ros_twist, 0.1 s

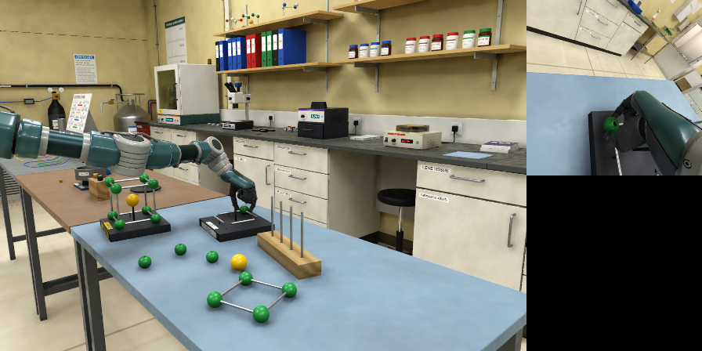R 772 -131 44, 0 0 -100, 76 -65 1, 16, tips 15 26 125, 15 69 125, 6 45 62, -10 43 55, -22 42 51. Base. Camera 101 -1274 421, 54 82 -20, 83 -55 -2

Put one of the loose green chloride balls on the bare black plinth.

twist: {linear: {x: 0.003, y: 0.007, z: 0.011}, angular: {x: 0.00, y: 0.00, z: 0.00}}
gripper: {position: 0.019}
thumb: {thumb_x: 0.000, thumb_y: -0.012, thumb_z: 0.000}
index: {index_x: -0.001, index_y: 0.023, index_z: 0.002}
middle: {middle_x: 0.000, middle_y: 0.000, middle_z: 0.000}
ring: {ring_x: 0.000, ring_y: 0.000, ring_z: 0.000}
little: {little_x: 0.000, little_y: 0.000, little_z: 0.000}
cmd_vel: {linear: {x: 0.000, y: 0.000}, angular: {z: 0.00}}
